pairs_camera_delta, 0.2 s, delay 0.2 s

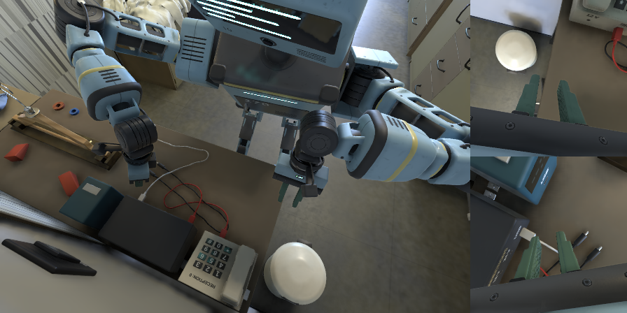R -288 66 644, -32 57 76, -30 -82 49, 23. L 137 110 555, -11 75 66, -92 -32 21, 27. Base. Camera 669, -1 -51 -86

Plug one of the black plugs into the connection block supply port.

R: position x=-1 y=-14 z=+13 rotation rx=+0.3 ry=+8.6 rz=+14.6 | L: position x=+0 y=+0 z=+0 | base forward=+0 left=+0 turn_left=+0.0
